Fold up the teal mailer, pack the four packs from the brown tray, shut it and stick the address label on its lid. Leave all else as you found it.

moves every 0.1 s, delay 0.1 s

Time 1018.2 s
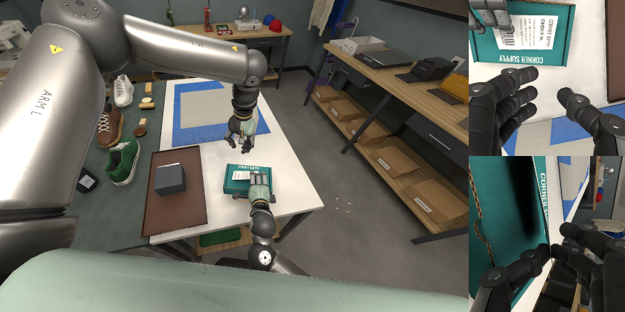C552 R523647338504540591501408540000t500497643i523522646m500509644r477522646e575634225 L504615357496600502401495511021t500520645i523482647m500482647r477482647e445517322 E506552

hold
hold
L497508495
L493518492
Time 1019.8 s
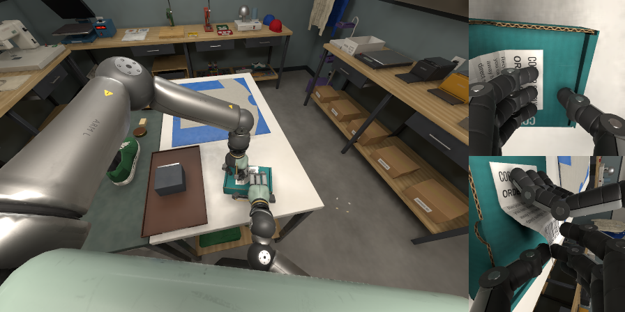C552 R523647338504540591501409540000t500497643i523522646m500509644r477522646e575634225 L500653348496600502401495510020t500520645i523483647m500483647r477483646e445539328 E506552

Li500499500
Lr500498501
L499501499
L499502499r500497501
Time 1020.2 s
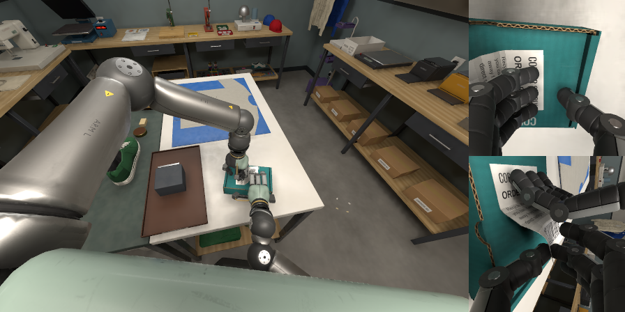C552 R523647338504540591501409540000t500497643i523522646m500509644r477522646e575634225 L500653348496600503401496510020t500520645i523483646m500483646r477484646e445539328 E506552

L499503499m500498501
L499504499r500496501
hold
L499505499i500498501m500497501
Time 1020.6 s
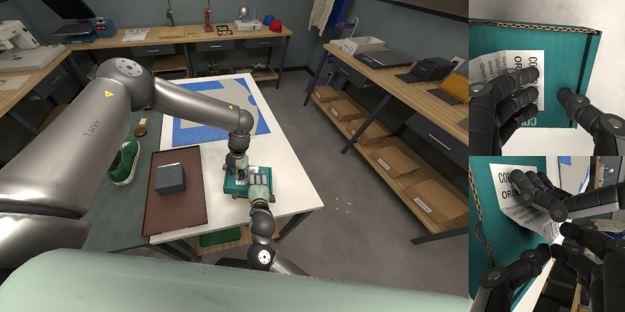C552 R523647338504540591501408540000t500497643i523522646m500509644r477522646e575634226 L500653349496600503401496510019t500520645i523483646m500483646r477484646e445540328 E506552

Lr500495502
hold
Li500497501m500496502r500494503
Lr500493503
Lm500495502
Li500496501
Lr500492503
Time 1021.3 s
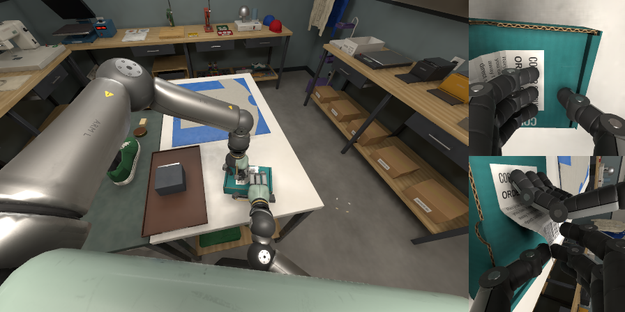C552 R523647339504540591501408540000t500497643i523522646m500509644r477522646e575634226 L500653349496600503401496510020t500520645i523483646m500483646r477484646e445540328 E506552

Rt500499499m500489495 Lm500495502
R500498499t500499500m500497499 Lr500492503
R500497499m500502500 Lm500495502r500491503
R500497499t500500499i500501500r500501500 Lm500494502
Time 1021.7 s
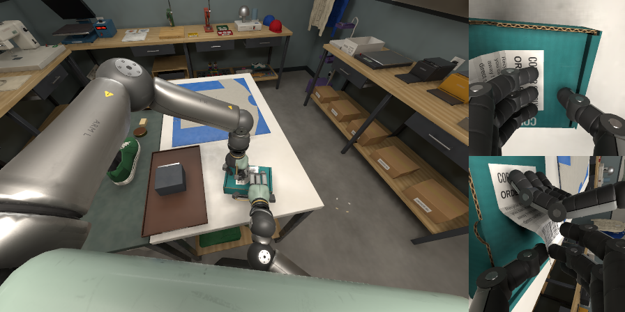C552 R523646339504540591501408540000t500494644i523522646m500508644r477522646e575634226 L500653349496600503401496510020t500520645i523482646m500483646r477484646e445540328 E506552

R500496499t500500499i500502500m500503500r500502500 Li500497502
Rm500502500
R500498500t500498499i500504500m500503500r500504500 Li500497502m500494503r500490504
R501499500t500491500i500507500m500508501r500507500
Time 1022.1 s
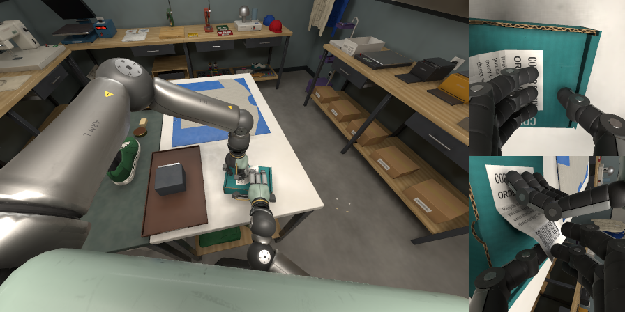C552 R523645338504540591501408540001t500493644i523524646m500512644r477523646e575634226 L500653349496600503401496510020t500520645i523482646m500482646r477483646e445540328 E506552

R503498499t500485501i500506500m500508502r500506500
R507499499t500482501i500503500r500503500
R510499498t500483500i500499500r500500501 Li500497501r500490503
R515498496t500487500r500498500
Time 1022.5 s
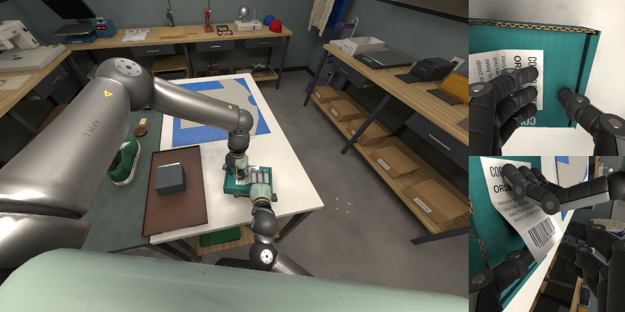C552 R524645339504540592501408540020t500481644i523530646m500519646r477529646e576634226 L500653349496600503401496510021t500520645i523482647m500482647r477483647e445540328 E506552

R522495494i500497500m500501501r500497500 Lm500494502
R527489492t500498500r500497500 L498506498i500498500
R530484489t500503500i500497500r500497500 Lm500497501r500495502
R531480486t500505500i500497500r500497500 Li500502499m500499500r500496502
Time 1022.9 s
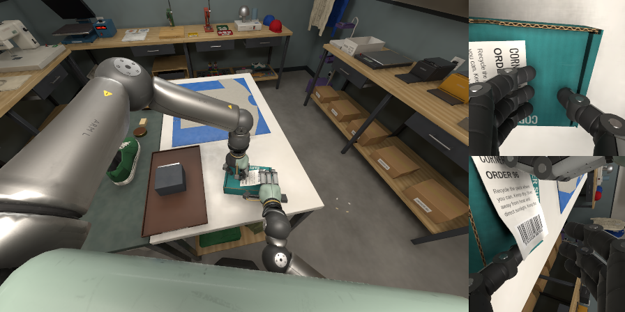C552 R534642336504540592502408540035t500468645i523527646m500521647r477526647e584631223 L501652349497600503401497511024t500520645i523479648m500479648r477478648e444539328 E506552

R530479485t500506500i500497500r500497500 Lr500497502
R525480487500500500500t500506500i500497500r500497500e528486494 Lm500500501
R520483490t500506500i500497500r500497500 Li500502500m500500501r500498502
R515487492t500505500i500497500 Lm500501500
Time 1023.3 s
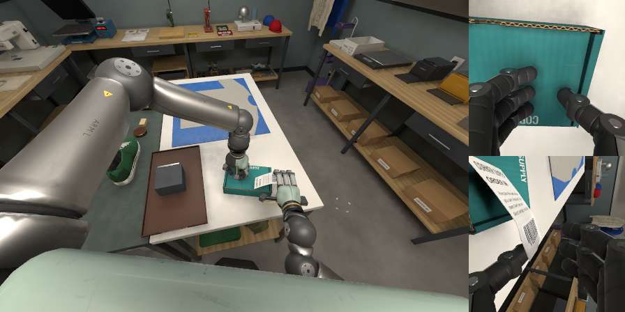C552 R544634331504540591501408540030t500473645i523524646m500521647r477523647e597626219 L501653349497600504401497510023t500520645i523481647m500480647r477479647e444540328 E506552

R512490494t500504500 Li500501500r500498502
R506494496 Lr500498502
Rt500502500 Lr500499502
R499499500 Lr500499501
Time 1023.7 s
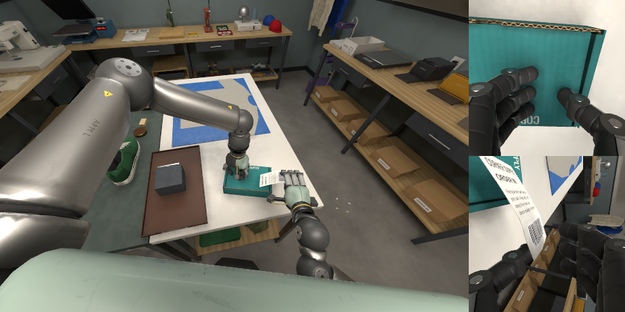C552 R550630328503540591501408540025t500478645i523521646m500521647r477521647e602622217 L501653349497600504401497511022t500520645i523482647m500481647r477480647e444540328 E506552

Lm500501500
Lr500500501
Rt500499500 Lm500501499
R498500500 Lr500500501
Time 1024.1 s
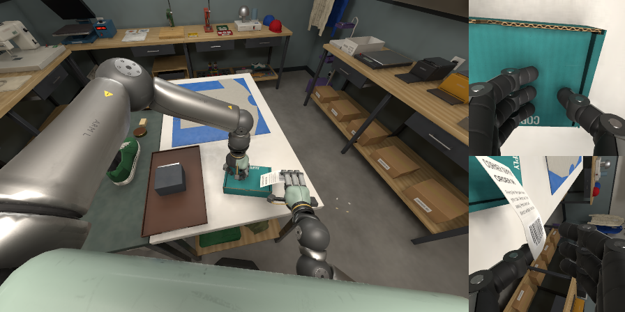C552 R550630328504540592501408540024t500479645i523521646m500521647r477521647e602622217 L501653349497600503401497511022t500520645i523482647m500481647r477480647e444540328 E506552

Lm500501499
Rt500499500 Lr500501501
Rt500499500
hold
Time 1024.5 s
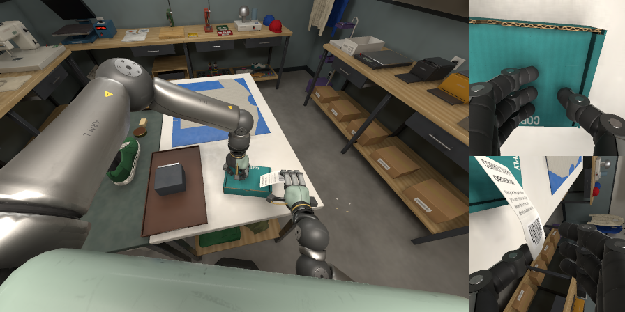C552 R550630329504540592501408540025t500478645i523521646m500521647r477521647e602622217 L501653349497600504401497511020t500520645i523482647m500482646r477480647e444540328 E506552

Rt500499500 Lm500500501r500502501
hold
L495499498
L495490498499501502500r500503501
L496482499499506502500r500503500
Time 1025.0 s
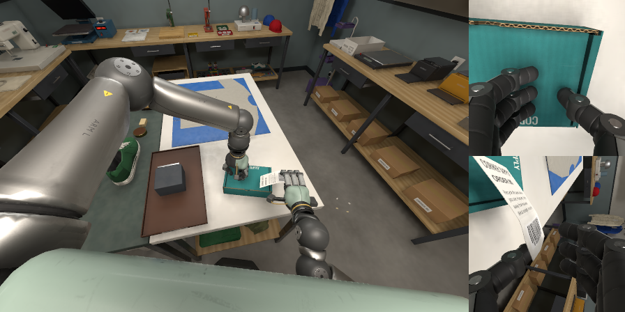C552 R550630328504540591501408540026t500477645i523521646m500521647r477521647e602622217 L500652348496600503401496511021t500520645i523482647m500482647r477481648e444539328 E506552

L497477499499514501500r500501499
R495498500 L496477499499521501500
R489498504499501500500 L494478499500525501500
R483497508 L493480500500527501500r500499500e498477495
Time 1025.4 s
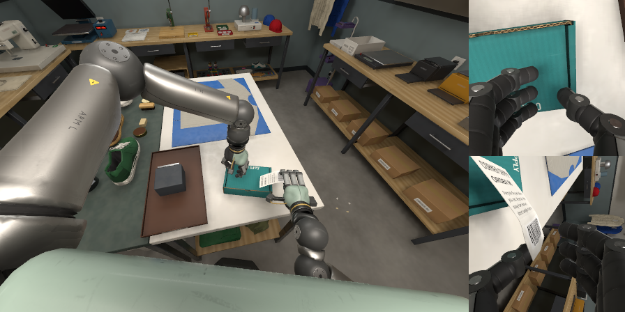C552 R548630329504540591501408540026t500477645i523521646m500521647r477521647e601623217 L499643348495600503406495534021t500520645i523482647m500482647r477483647e443533327 E506552

R478496511499502500500 L493482501499529501500
R473496512499502500500 L496485501499530501500
R469496513499502500500e439518509 L497490502500529500500
R466497513499502500500e433514506 L499493502500530500500
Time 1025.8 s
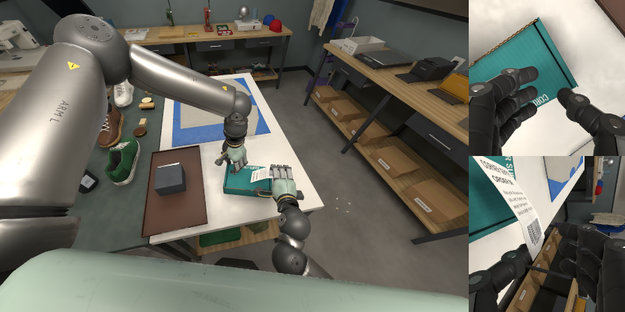C552 R539629334506542591503409542026t500477645i523521646m500521647r477521647e584631221 L497636349496600505429494571021t500520645i523482647m500482647r477482647e442524325 E506552

R465499512499503500500e432508502 L498494502499530501500
R471507511498502500500e447503501 L499493502499530501500e499496499
R479518508496501500500t500501499 L499493502500530501500e495500500
R490526504494501501500 L499495502500528501500e497497499
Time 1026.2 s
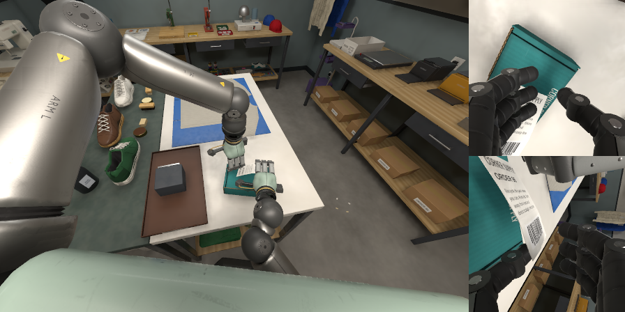C552 R526631339509545589504411545026t500477645i523521646m500521647r477521647e557635222 L497633350498600506467494594021t500520645i523482647m500482647r477482647e442520324 E506552

R499528501492501501500 L500495502500526500500e500492497
R504526499490500502500 L501495501500523500500e499495498
R505521498491499502500 L500495500500519501500e496503501
R504515498493500501500t500499501 L500497500499512501500e496506502
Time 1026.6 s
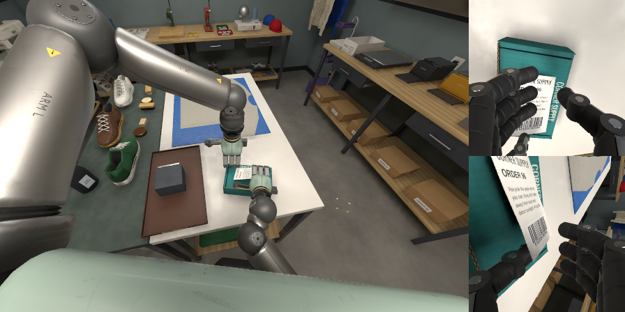C552 R525643340509556583506417555025t500478644i523521646m500521647r477521647e554635223 L497631351499600507504493600021t500520645i523482647m500482647r477482647e440517323 E506552

R503511499494500500500 L499499500499505500500
R502506499
R501502499
hold
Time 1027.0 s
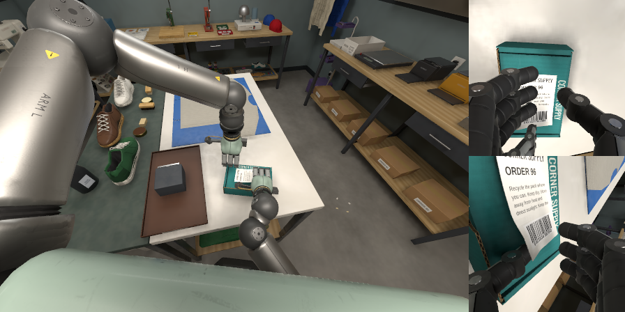C552 R527647340509561579506421561026t500477645i523521646m500521647r477521647e553635224 L497631352500600506512494599021t500520645i523482647m500482647r477482647e439519323 E506552

hold
hold
hold
hold
R501499499
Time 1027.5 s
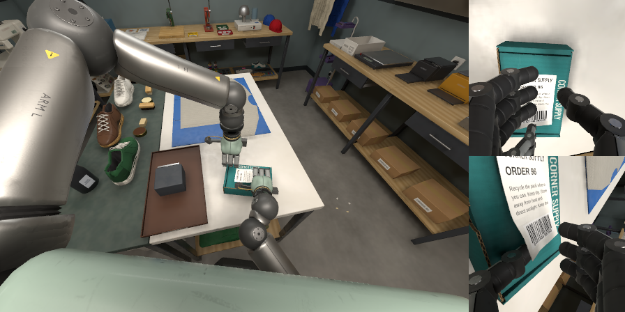C552 R526647340509561579506421561026t500477645i523521646m500521647r477521647e554635224 L497631352500600506511494599021t500520645i523482647m500482647r477482647e439518323 E506552

Rt500501500
hold
hold
L507504495
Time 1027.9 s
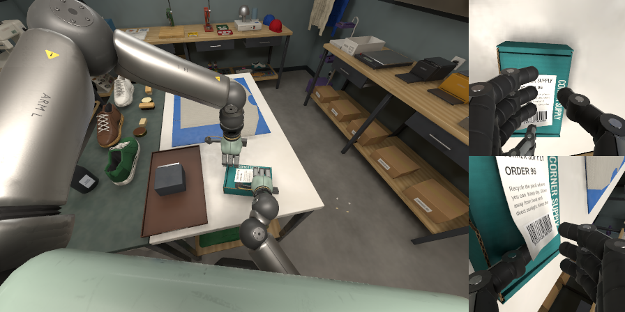C552 R527647340509561579506421561025t500478645i523521646m500521647r477521647e554635224 L497631352500600506511494599021t500520645i523482647m500482647r477482647e439519323 E506552

L515509492
L521514489
L522517488
L517523490501500500500
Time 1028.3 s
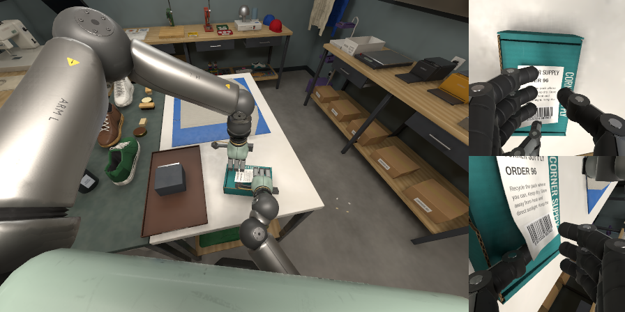C552 R527647340509561579506421561025t500478645i523521646m500521647r477521647e554635224 L503636348500600506511494599021t500520645i523482647m500482647r477482647e444522324 E506552

L511528493
Rt500499500 L505528495
L501523498
L500517499
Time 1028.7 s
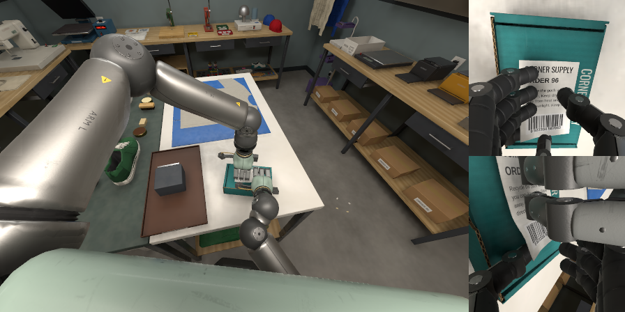C552 R527647340509561579506421561025t500478645i523521646m500521647r477521647e554635224 L507647346499600506511494599021t500520645i523482647m500482647r477482647e450530326 E506552

R500499498 L500512498
L500505499
hold
hold
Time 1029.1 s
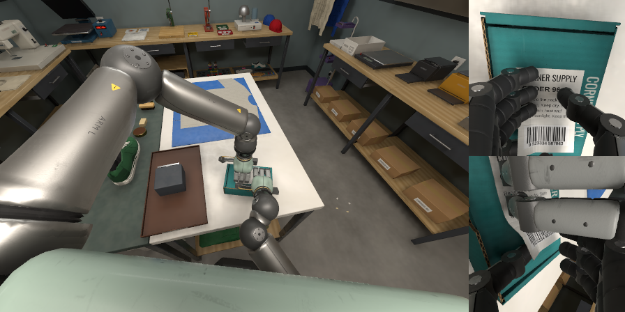C552 R527647340509561579506421561026t500477645i523521646m500521647r477521647e554635224 L508652346500600506511494599021t500520645i523482647m500482647r477482647e451534326 E506552

hold
L500500499
Rt500501500 L500503499
L500505499
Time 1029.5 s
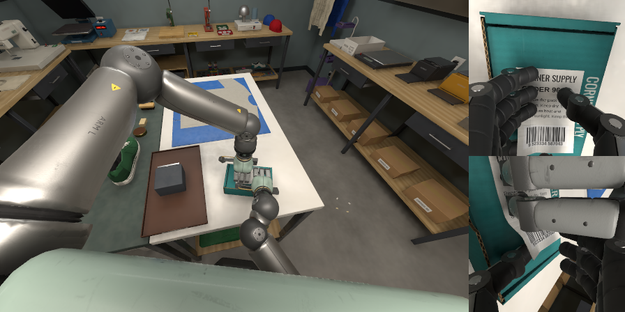C552 R527647340509561579506421561026t500477645i523521646m500521647r477521647e554635224 L508652346500600506511494599021t500520645i523482647m500482647r477482647e451534326 E506552

L499506499r500499500
Rt500502499 L499507500
L499508500m500499500r500498501
L499509501
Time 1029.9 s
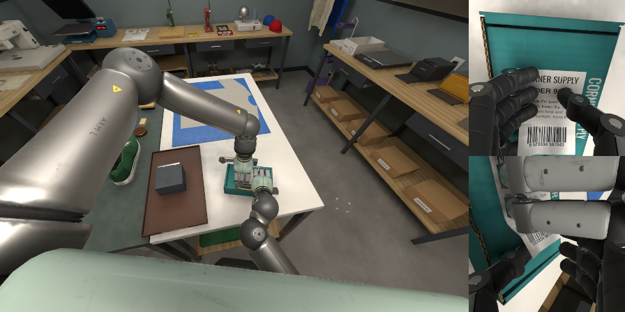C552 R527647340509561579506421561027t500476645i523521646m500521647r477521647e554635225 L508653347500600506511494599020t500520645i523482647m500483646r477483645e451535327 E506552

Lt500499500r500497502
Rt500502499 L499509500
L499510500
Rt500502499 Lm500499501
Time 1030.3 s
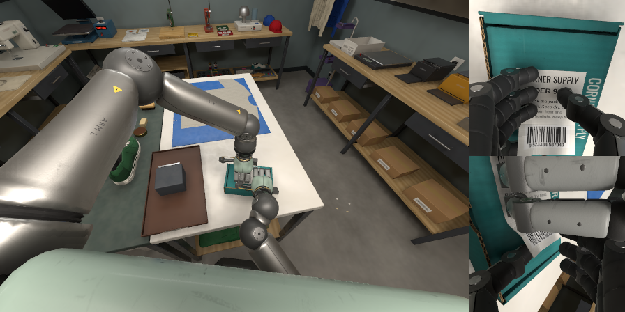C552 R527647340509561579506421561026t500477645i523521646m500521647r477521647e554635225 L508653347500600506511494599020t500520645i523482646m500482646r477483645e451535328 E506552

Rt500502499 Lr500496503
hold
Rt500502499 Lt500499499m500498501
hold
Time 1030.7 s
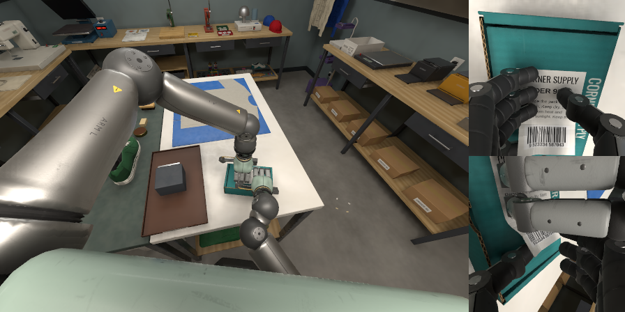C552 R527647341509561579506421561026t500477645i523521646m500521647r477521647e554635225 L508653347501600506511494599020t500520645i523482646m500482646r477483645e451535328 E506552

hold
Lr500495504
R502500499t500501500 Lt500500501i500499501r500494504
R503500499 Lt500501501
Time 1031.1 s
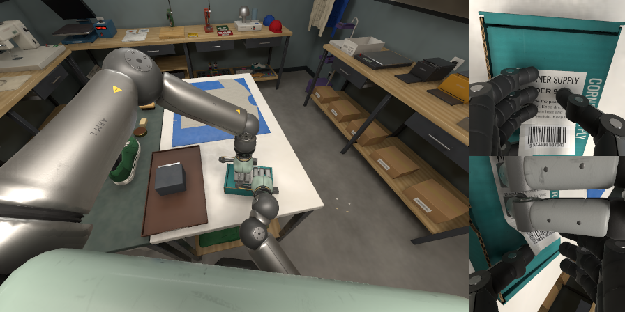C552 R527647340509561579506421561025t500478644i523521646m500521647r477521647e554635225 L508653347501600505511495599019t500519644i523482646m500483646r477484646e451535328 E506552

R504500499t500499501 Lm500497502
R504500499 Lr500493504
R504500499
R503500499
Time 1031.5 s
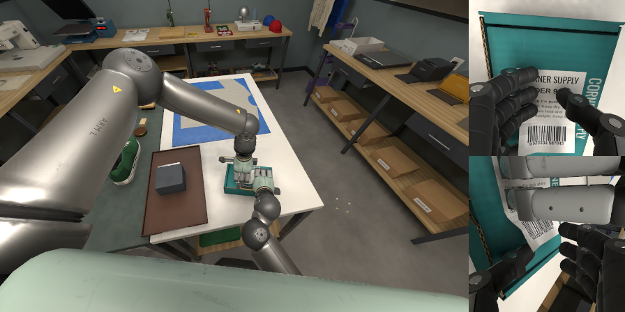C552 R528647340509561579506421561025t500478645i523521646m500521647r477521647e555635225 L508653347501600505511495599019t500519645i523482646m500483646r477483646e451535328 E506552

R503500500 Lr500492504
Lm500497502
R501499500
Lr500491504
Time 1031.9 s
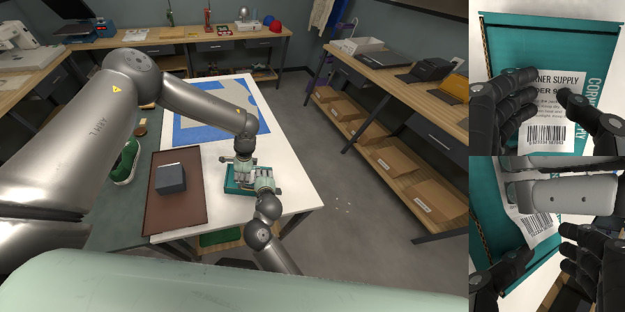C552 R529647340509561579506421561026t500477645i523521646m500521647r477521647e556635224 L508653347501600505511495599019t500520645i523482647m500482647r477483646e451535328 E506552

Lm500496502
hold
R501500500 Lr500491504
R504500499 Lr500490504
